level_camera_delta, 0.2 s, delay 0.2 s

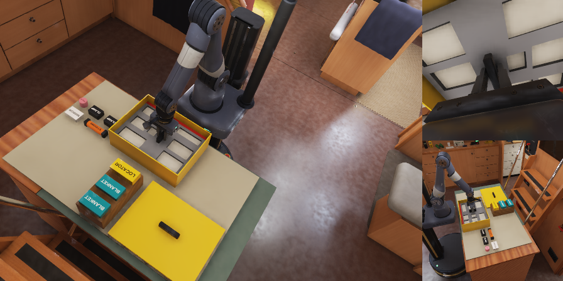R 1 1090 752, 0 100 0, -85 0 52, 24. Base. Camera 1191, 16 81 56, 98 -19 0

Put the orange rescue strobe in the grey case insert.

R491451502500509500500 B500500500
